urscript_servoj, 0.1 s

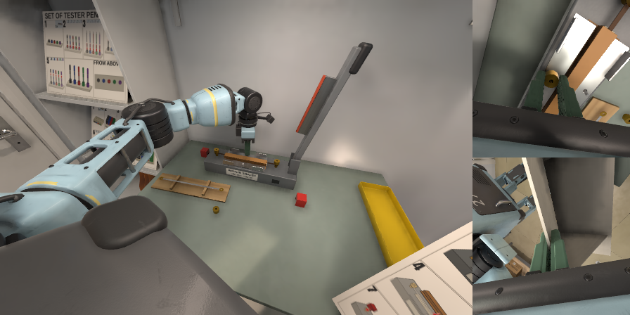R joints 154 65 -110 107 -40 107 -8, 353 -312 281, -41 28 -87, 72 -49 -50, 3. L joints 114 40 -89 65 90 -89 150, 627 332 91, 1 -2 -100, -82 -57 0, 19. Torso joints 424. Base. Head 37 39. Camera 174 51 484, 62 46 -63, 60 -80 0
servoj([2.6952, 1.1395, -1.9267, 1.8645, -0.6963, 1.8671, -0.1388]) # right
rq_move(249) # right
servoj([1.9943, 0.6928, -1.5501, 1.1400, 1.5668, -1.5614, 2.6195]) # left
rq_move(210) # left
set_torso([0.424])
set_base([0.000, 0.000, 0.0000])
set_head([0.6410, 0.6810])

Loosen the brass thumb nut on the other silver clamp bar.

servoj([2.6952, 1.1384, -1.9266, 1.8629, -0.6913, 1.8690, -0.1373]) # right
rq_move(254) # right
servoj([1.9974, 0.6965, -1.5496, 1.1420, 1.5653, -1.5659, 2.6228]) # left
rq_move(255) # left
set_base([0.000, 0.000, 0.0001])
set_head([0.6396, 0.6803])
